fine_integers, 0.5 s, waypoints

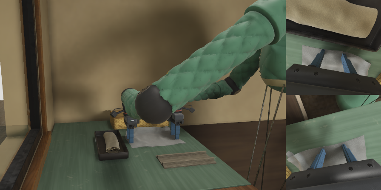R 554 -63 14, 0 0 -100, -62 78 0, 54. L 735 87 13, 0 0 -100, 61 -79 0, 54. Base. Camera 141 1219 467, 41 -89 -18, -91 -42 1
55430,-6310,1353,-10322,29668,5,5424,73513,8667,1350,29715,10182,-15,5373,0,0,0

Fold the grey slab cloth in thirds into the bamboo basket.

55448,-6339,1024,-10336,29693,18,5024,73408,8617,898,29729,10185,-91,5046,-2,0,-2
